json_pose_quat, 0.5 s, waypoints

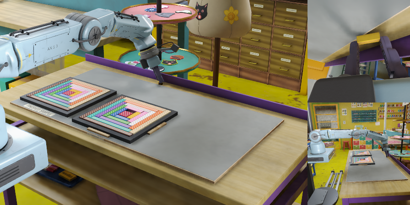R 797 3 748, 8 -41 -91, 67 70 -26, 32. Base. Camera -443 -916 1352, 72 55 -41, 61 -80 -1
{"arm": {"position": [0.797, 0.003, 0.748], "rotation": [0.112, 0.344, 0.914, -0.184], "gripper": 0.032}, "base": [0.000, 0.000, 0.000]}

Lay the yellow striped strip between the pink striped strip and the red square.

{"arm": {"position": [0.794, 0.002, 0.770], "rotation": [0.109, 0.356, 0.910, -0.182], "gripper": 0.001}}
